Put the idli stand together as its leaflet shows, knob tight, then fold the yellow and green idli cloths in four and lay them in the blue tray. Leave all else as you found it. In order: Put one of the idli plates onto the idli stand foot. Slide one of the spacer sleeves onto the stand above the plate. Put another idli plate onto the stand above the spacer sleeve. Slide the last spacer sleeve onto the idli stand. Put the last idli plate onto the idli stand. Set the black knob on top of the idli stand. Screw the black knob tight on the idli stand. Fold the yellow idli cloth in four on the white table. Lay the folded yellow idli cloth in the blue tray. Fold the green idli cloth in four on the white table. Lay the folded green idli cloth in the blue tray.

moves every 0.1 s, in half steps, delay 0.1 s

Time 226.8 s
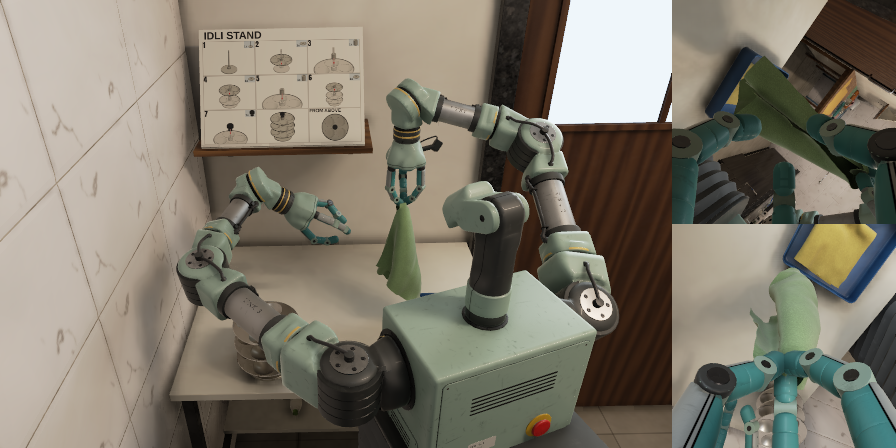C531 R540652533501600500501500400000t500494647i506503645m491507648e604611511 L501673534581557515512459590039t500527647i524486646m476486647e438652457

hold
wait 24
R503498498500498500500 L502500496500502500500
L504504495500504500500
R500498497500494500500 L504506495
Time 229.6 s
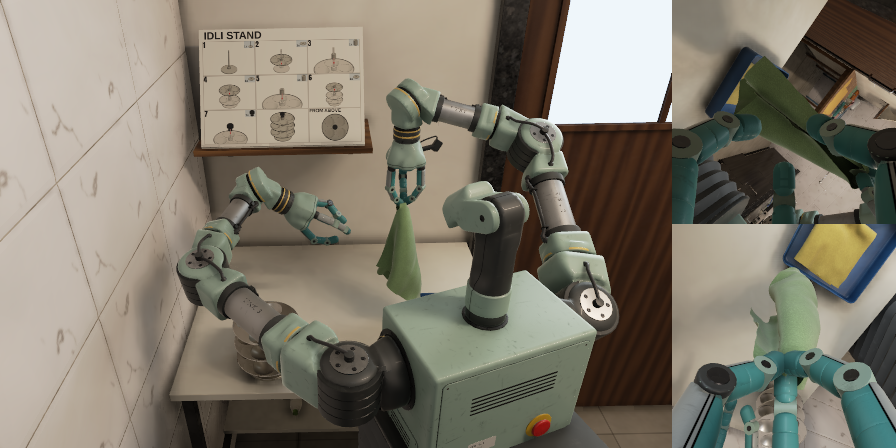C531 R540652533501600500501500400000t500494647i506503645m491507648e604611511 L501674534581557515513459590039t500527647i524486646m476486647e439652457

R500498497500490500500 L504506495500506500500
R500498497500486500500 L504506495
R500496497500482500500 L502506493500506500500
R500496497500480500500 L502508493500506500500
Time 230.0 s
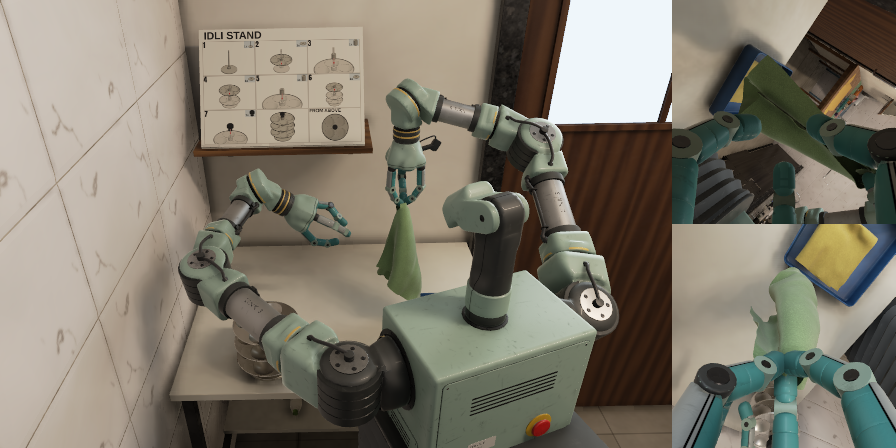C531 R539652533501600500507500400000t500494647i506503645m491507648e604611511 L501675533581557513515459590039t500527647i524486646m476486647e439652458

R500496497500476500500 L502508493
R500498500500472500500 L502508493500506500500
R500498500501470502500 L504506495
R500498500501468502500 L502508493500506500500
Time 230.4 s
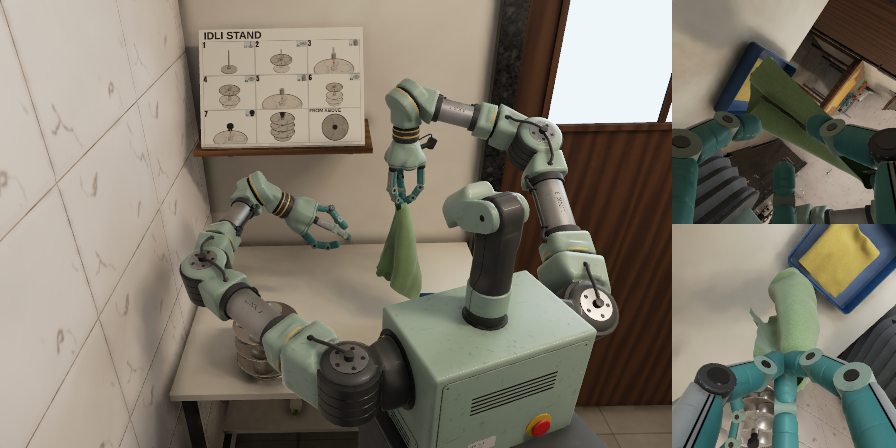C531 R539652533501600500523499403000t500494647i506503645m491507648e603610511 L502677533582557510518459589039t500527647i524486646m476486647e440653458

R500496497500466500500 L502510493500508500500
R500496497500464500500 L504512492500510500500
R500496497500462500500 L504512492501510502500
R499498498500460500500 L504512492501508502500
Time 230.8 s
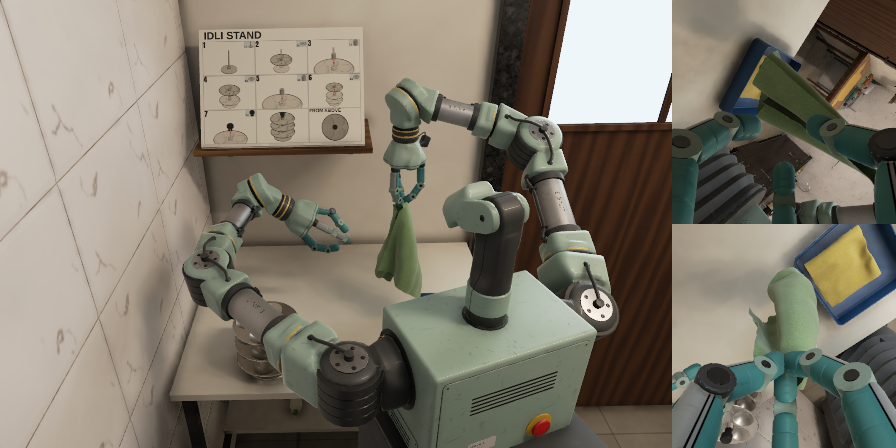C531 R539652533501600500542500409000t500494647i506503645m491507648e603609510 L502679532582557506522459588039t500527647i524486646m476486647e441654459

R499498498500458500500 L504512492500508500500
R499496498500456500500 L504514492500508500500
R499496498500456500500 L504514492500510500500
R499496498500456500500 L504514492500510500500
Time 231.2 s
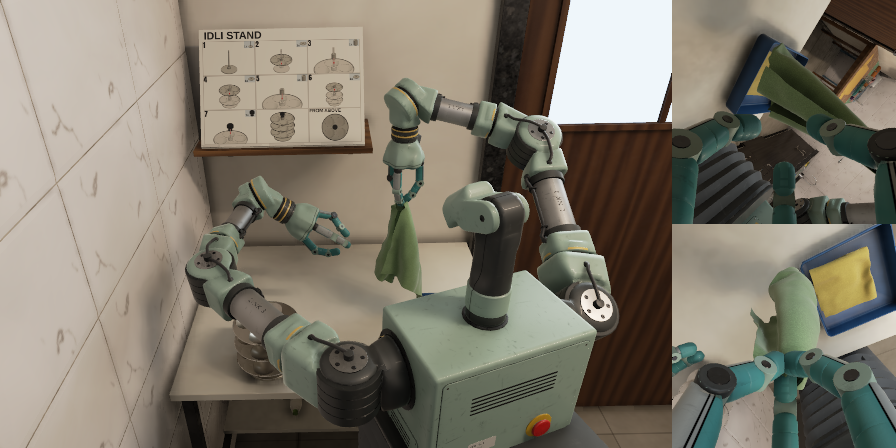C531 R538652533501600500561499420000t500494647i506503645m491507648e603609510 L502681531582557502526459587039t500527647i524486646m476486647e441655460

R499498498500456500500 L504512492500510500500
R500498500501456502500 L503512490500508500500
R500498500501456502500 L503512490500508500500
R500496500500456500500 L503512490500508500500
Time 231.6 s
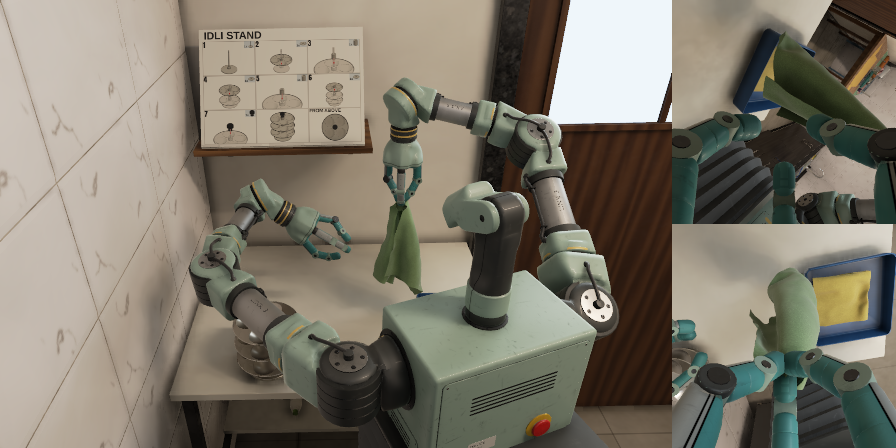C531 R538652534501600501579500438000t500494647i506503645m491506648e602608509 L502684530582557498531459586039t500527647i524486646m476486647e442656461

R499496498500456500500 L504512492500508500500
R499496498500456500500 L504514492501510502500
R500496497500456500500 L504514492501510502500
R500496497500458500500 L502514493500510500500
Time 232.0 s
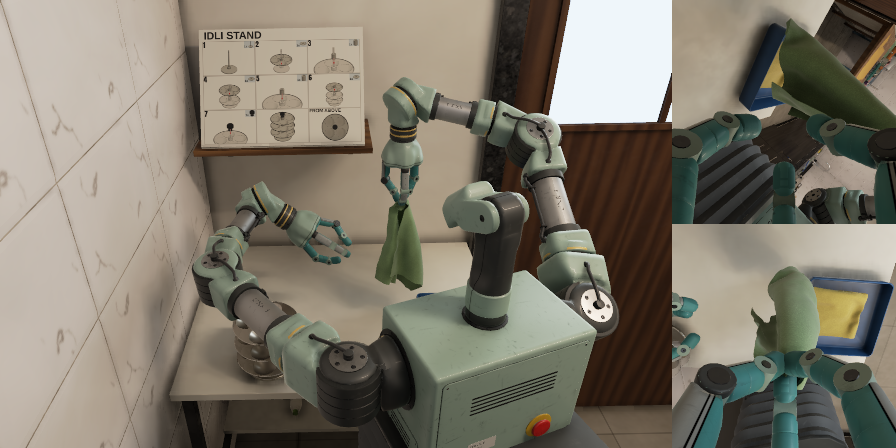C531 R538651534501600501592500460000t500494647i506503645m491506648e602608509 L503686529582557494535459584039t500527647i524486646m476486647e443657462

R500496497500460500500 L502512493500508500500
R499498498500462500500 L504512492500508500500
R499498498500462500500 L504510492500508500500
R499498498500464500500 L504510492500508500500
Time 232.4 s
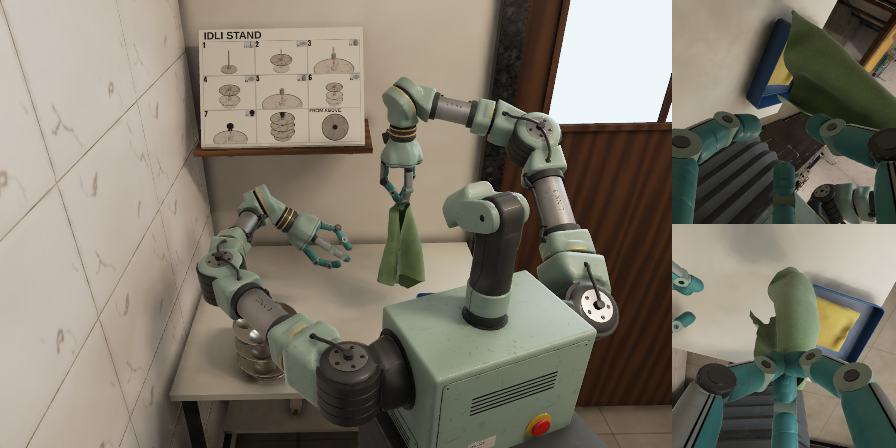C531 R537651534501600501598499482000t500494647i506503645m491506648e602607508 L503689528581557490539459582039t500527647i524486646m476486647e445658463

R499496498500466500500 L502508493
R502498499500470500500 L502506493500504500500
R502498499500474500500 L502504493500504500500
R500498497500476500500 L504504495
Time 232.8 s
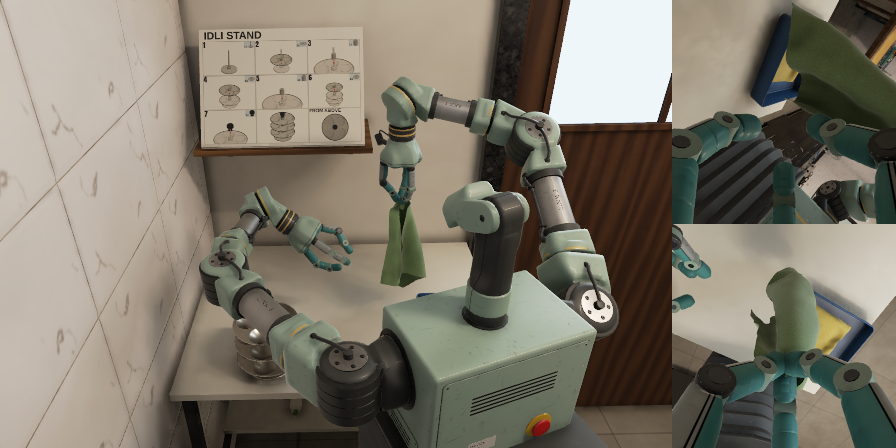C531 R537651534501600501600499502000t500494647i506503645m491506648e601606508 L503691527581557487542459581039t500527647i524486646m476486647e446658464

R500498497501478502500 L504504495501504502500
R500496497501482502500 L504506495501504502500
R500498497500486500500 L502504493500506500500
R502498499500490500500 L502504493
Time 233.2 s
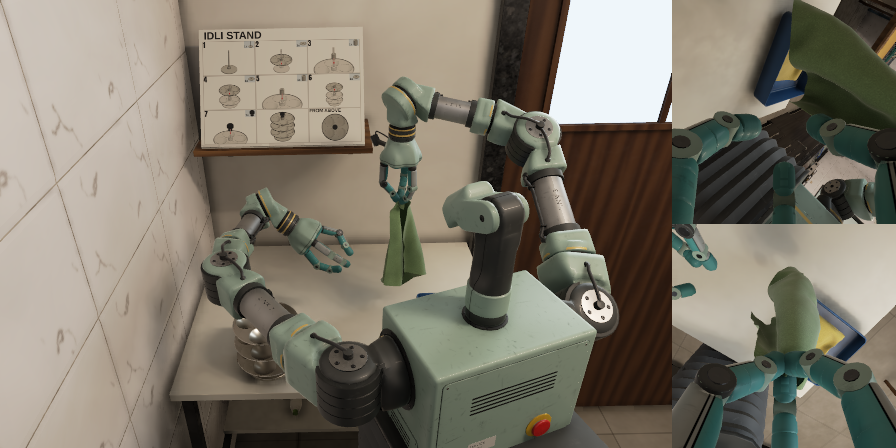C531 R537651534500600501599500515000t500494647i506503645m491506648e601606508 L503692527581557485544459579039t500527647i524486646m476486647e447659465

R502498499500492500500 L504504495498504501500
hold
hold
L502498496
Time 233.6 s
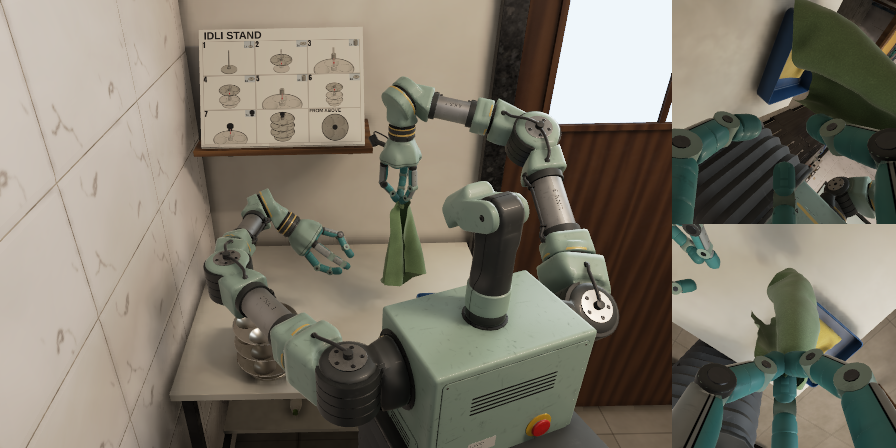C531 R537651534500600501598500518000t500494647i506503645m491506648e601606508 L503693526580557483546459579039t500527647i524486646m476486647e448659466

hold
hold
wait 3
L499496496
hold
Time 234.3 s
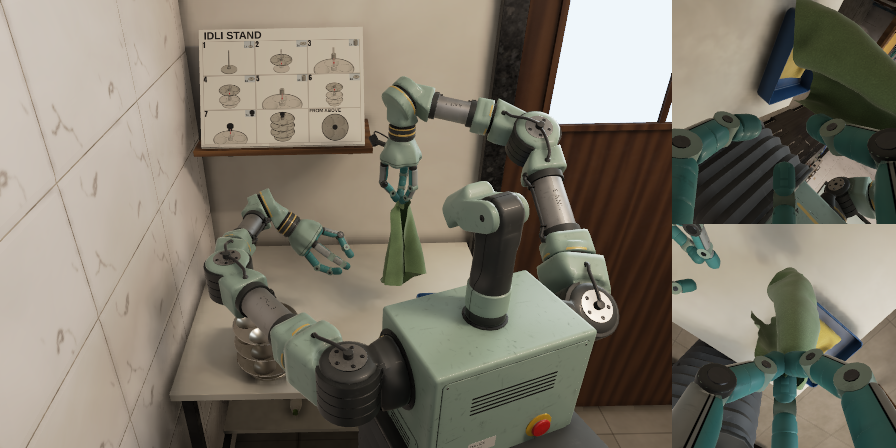C531 R537651534500600501598500518000t500494647i506503645m491506648e601606508 L503693526580558483546459579039t500527647i524486646m476486647e448659466

hold
L502498496
hold
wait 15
L524500492
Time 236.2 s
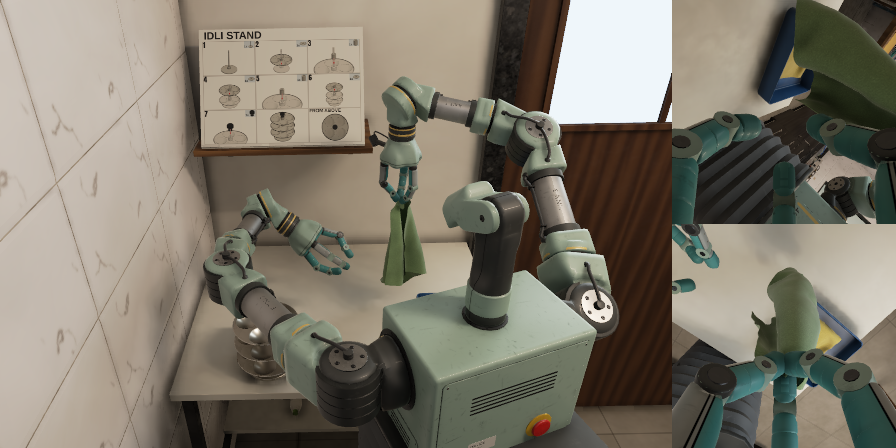C531 R537651534500600501598500518000t500494647i506503645m491506648e601606508 L503693526580558483546459579039t500527647i524486646m476486647e447659466

L549504488
L580508479
L600512476
L603520474
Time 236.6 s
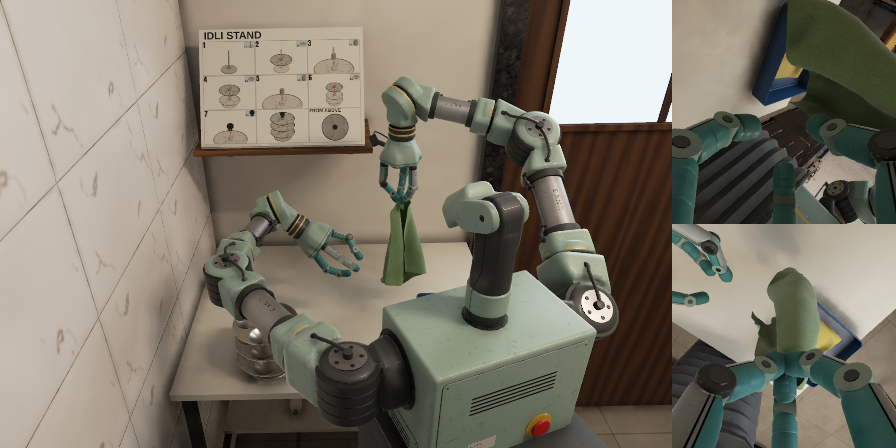C531 R537651534500600501598500518000t500494647i506503645m491506648e601606508 L511694525580558483546459579039t500527647i524486646m476486647e447660466

L593526477502500499500
L574530481
L556528485
L544526489
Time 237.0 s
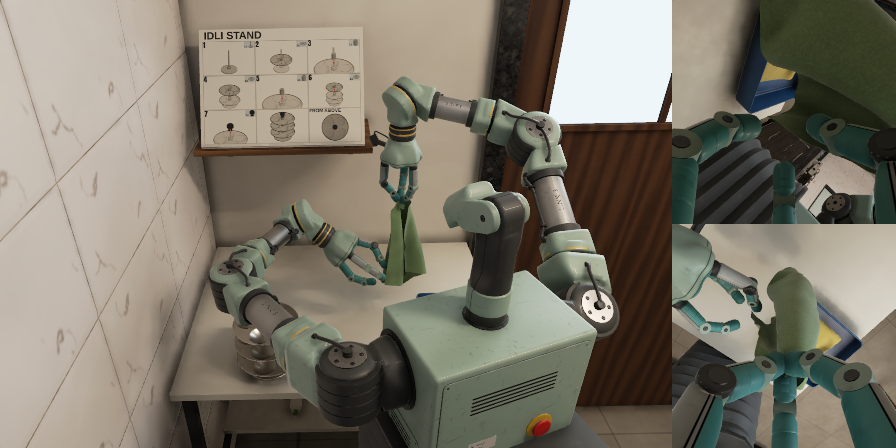C531 R537651534500600501598500518000t500494647i506503645m491506648e601606508 L526699521580558483546459579039t500527647i524486646m476486647e449665467

L536520490
L524514492
L514506495
hold
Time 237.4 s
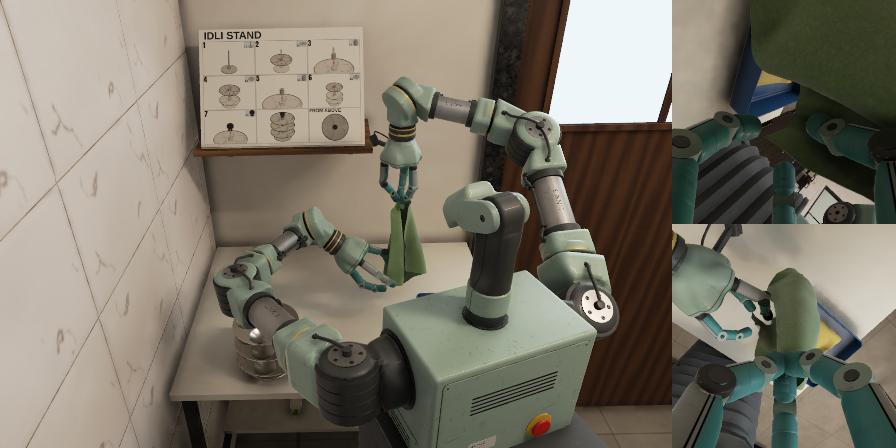C531 R537651534500600501598500518000t500494647i506503645m491506648e601606508 L531702520580557483546459579039t500527647i524486646m476486647e451668467

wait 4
Lt500494500i496502500m505503500
hold
Lt500494500i496502500m505503500
Lt500494500i496503500m505503500
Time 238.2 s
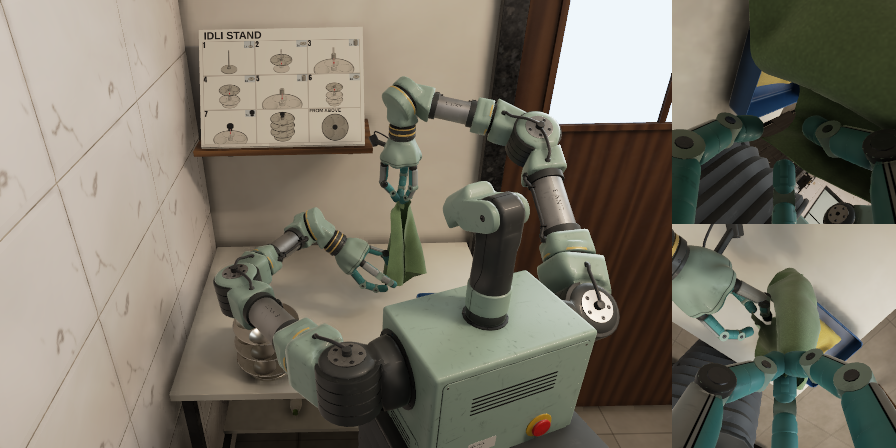C531 R537651534500600501598500518000t500494647i506503645m491506648e601606508 L531703520580557483546459579032t500523647i521487646m479488647e451669468

Lt500494500i496503500m505503500
Lt500494500i496503500m505503500
Lt500494500i496502500m505503500
Lt500494500i496502500m505503500
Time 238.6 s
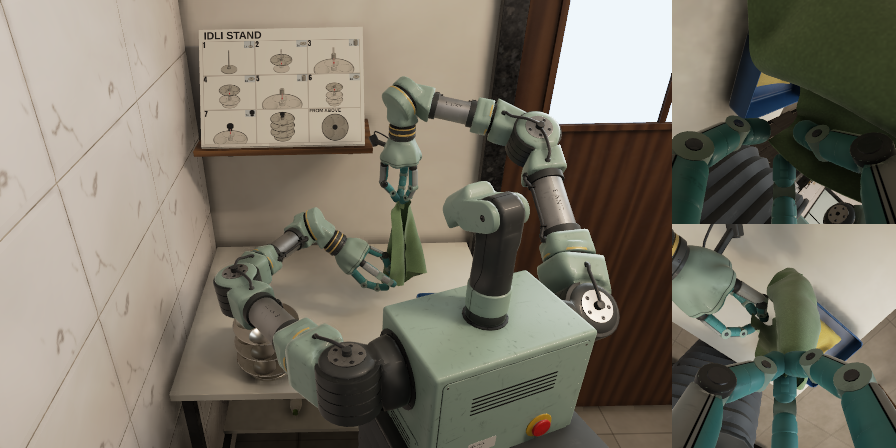C531 R537651534500600501598500518000t500494647i506503645m491506648e601606508 L531703520580557483546459579018t500515647i516491647m485492647e451669468

Lt500494499i496502500m505503499
Lt500494499i496502500m505503499
Lt500494500i496503500m505503500
Li496503500m504502500
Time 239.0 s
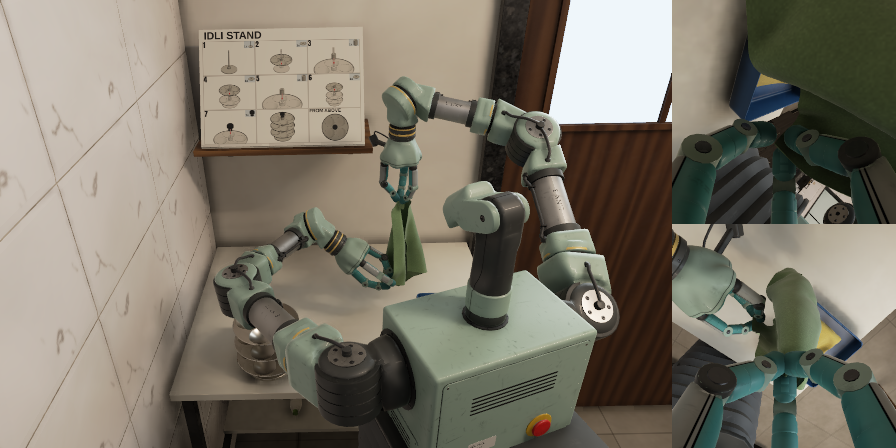C531 R537651534500600501598500518000t500494647i506503645m491506648e601606508 L531703520580557483546459579006t500508647i512493647m491495647e451669468

Lt500494500i495503500m505503500
Lt500493499i495503500m506504499
Li494503499m503503498
Lt500496498i494503499
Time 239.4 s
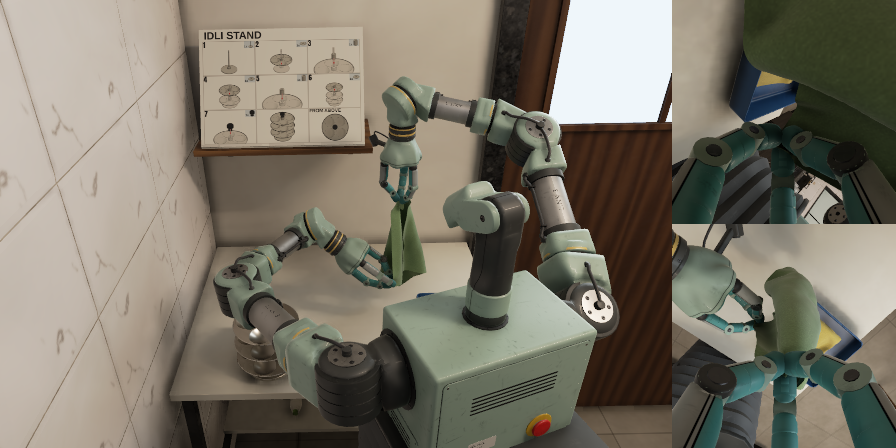C531 R537651534500600501598500518000t500494647i506503645m491506648e601606508 L531703520580557483546459579001t500506649i509496648m491494649e451669468

Li493503499
Li493504499
Lt500491496i492505495m510507495
Lt500485492i486508489m516511490
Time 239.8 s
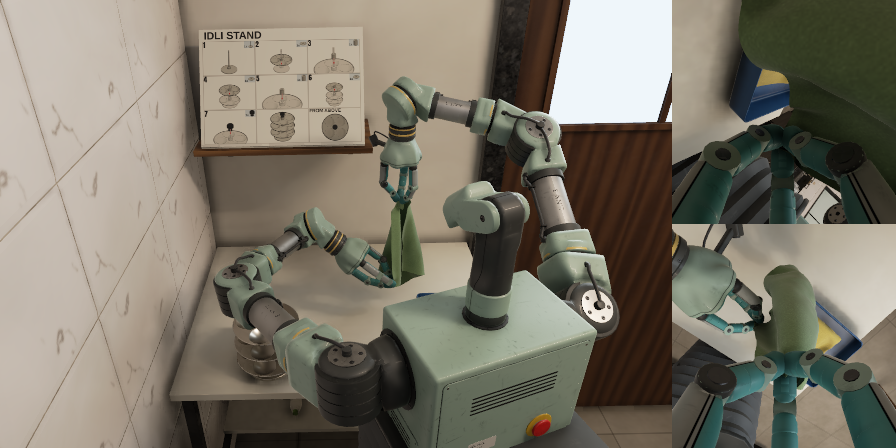C531 R537651534500600501598500518000t500494647i506503645m491506648e601606508 L531703520580557483546459579001t500506649i506496649m490493649e451669468

Lt500481489i481511485m521513486
hold
hold
hold
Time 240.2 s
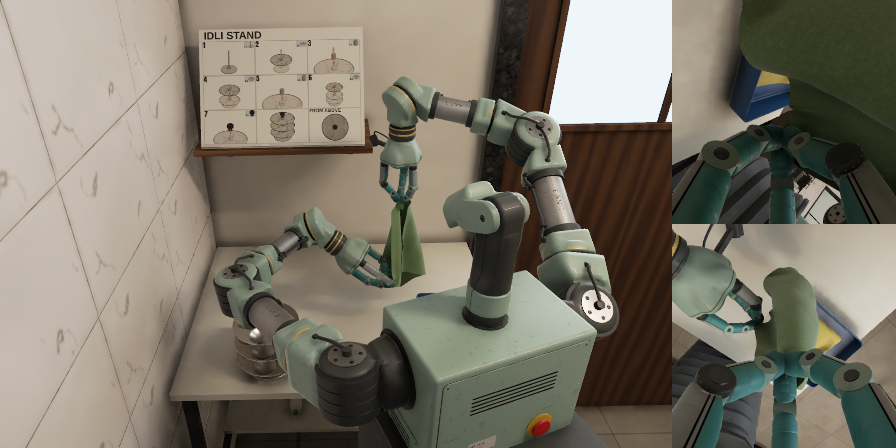C531 R537651534500600501598500518000t500494647i506503645m491506648e601606508 L531703520580557483546459579000t500505648i506496648m491493648e451669468

hold
hold
hold
hold
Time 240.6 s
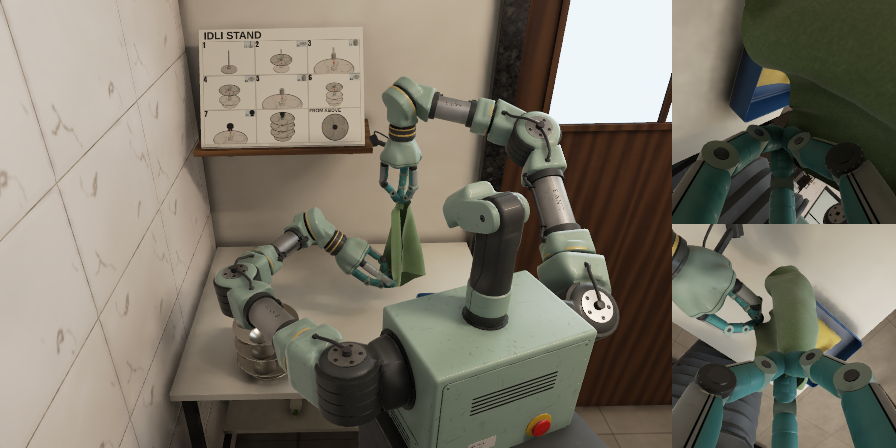C531 R537651534500600501598500518000t500494647i506503645m491506648e601606508 L531703520580557483546459579000t500505648i506496648m491493648e451669468

hold
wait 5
R499502496500500503500 L480490493500496507500
R495508494501498504500 L456480488501490514500
R491516492500498507500 L425466484501482524500
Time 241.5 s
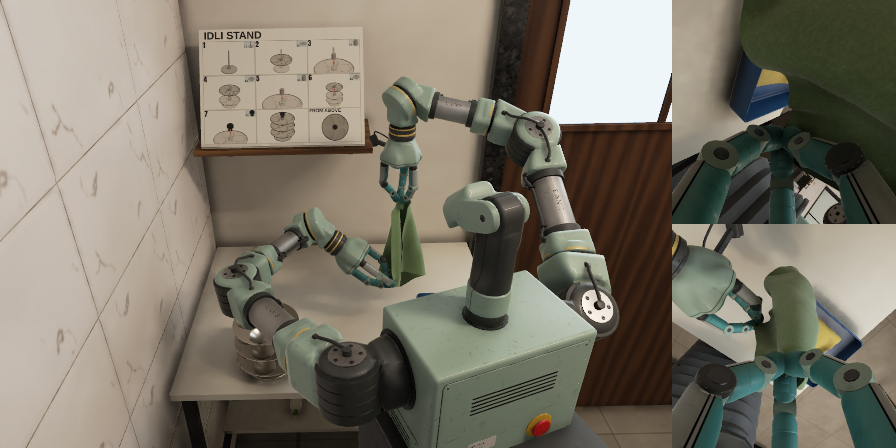C531 R537651534500600501598500518000t500494647i506503645m491506648e601606508 L531702520580558483546459579000t500505648i506496648m491493648e451668467

R488520491502496509500 L407460480503478530500
R486526491501496512500 L396452479503476533500
R484530489500494513500 L395450477502476536500
R481536489499494516500 L397446481502476536500
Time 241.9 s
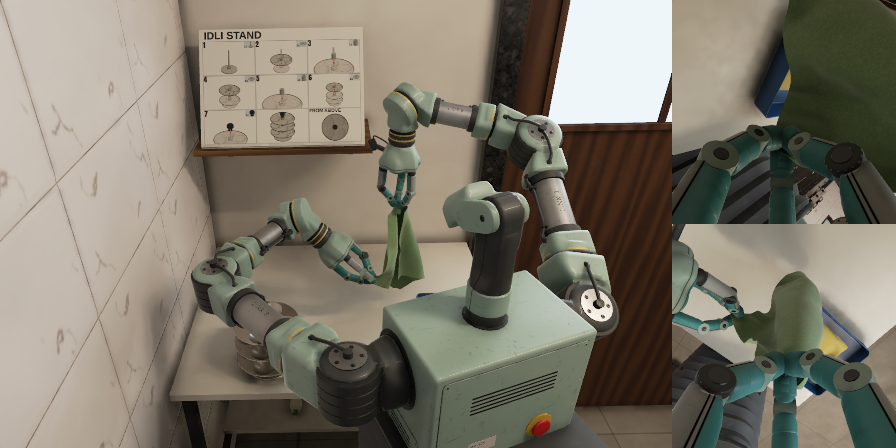C531 R535655533495600502598504520000t500494647i506503645m491506648e603609510 L517697518571570493542465583000t500505648i506496648m491493648e441659460

R481536489501494517500 L402444484502474536500
R480538487501494517500 L407440488502474536500
R480538487502494516500 L413438488502474536500
R481536489502494516500 L418432492502476536500
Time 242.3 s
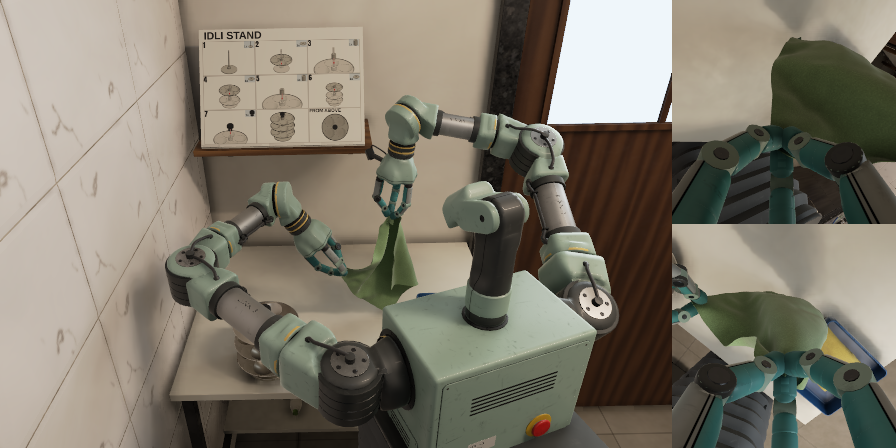C531 R531661532486599501596513523000t500494647i506503645m491506648e606616514 L499689516556583504536472589000t500505648i506496648m492493648e434646451

R484532489501494514500 L422430494502476536500
R488528491500494513500 L428426497502476536500
R490522493500496510500 L432430497502476536500e515418481
R492518493500496507500 L445440497502478532500
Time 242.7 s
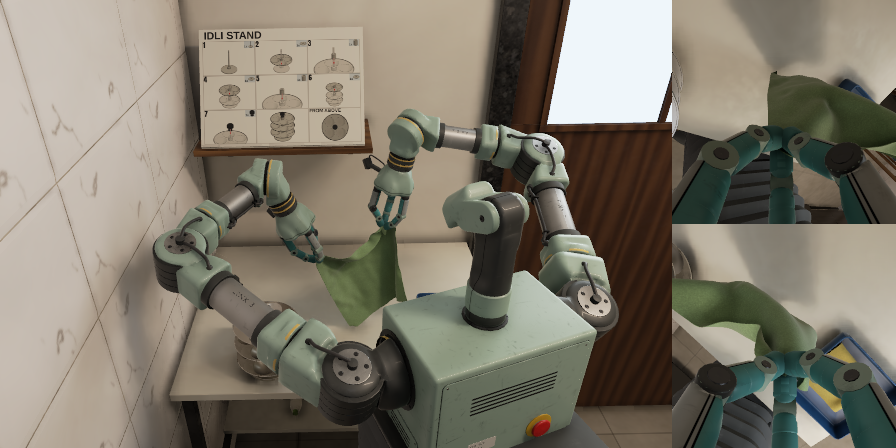C531 R528667531478598502594521527000t500494647i506503645m491506648e609622517 L485678515538592511528477593000t500505648i506496648m492493648e433634445

R494512495500498507500 L458452497501484524500
R496506495501498504500 L476470498501490514500
hold
hold
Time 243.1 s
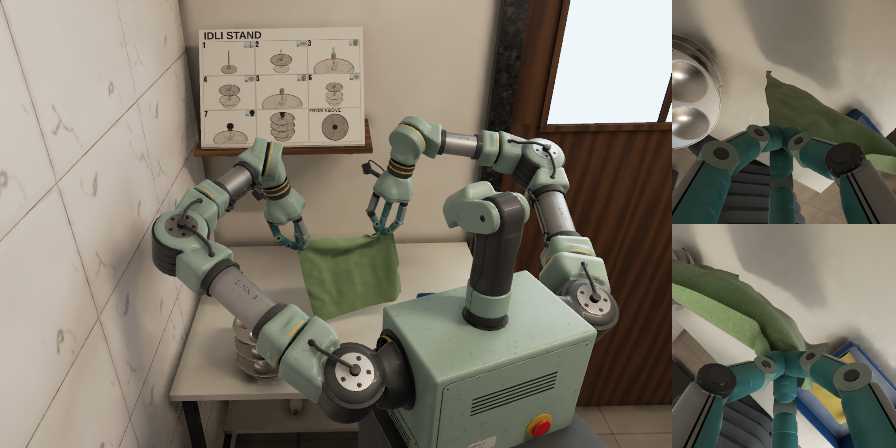C531 R526670530474597501593524528000t500494647i506503645m491506648e610625518 L476670515522596515522480596000t500505648i506496648m492493648e435624442

hold
hold
hold
hold
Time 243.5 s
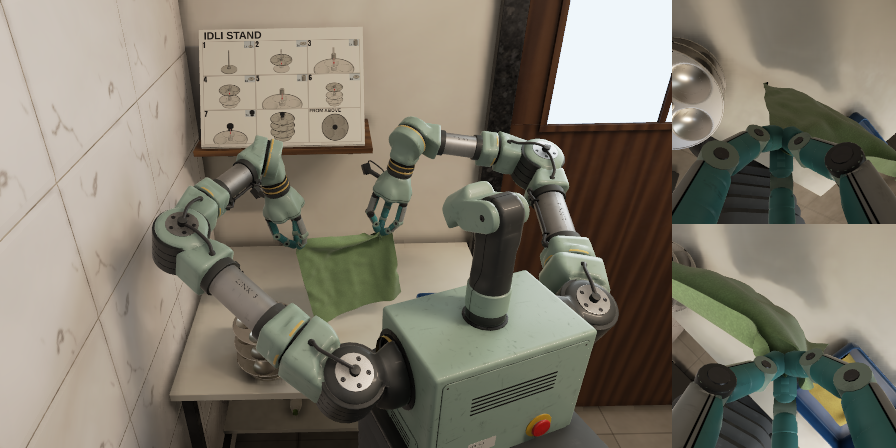C531 R526670530474597501593524529000t500494647i506503645m491506648e610625518 L476670515521597516521480596000t500505648i506496648m492493648e435623442

R503496498
hold
hold
hold
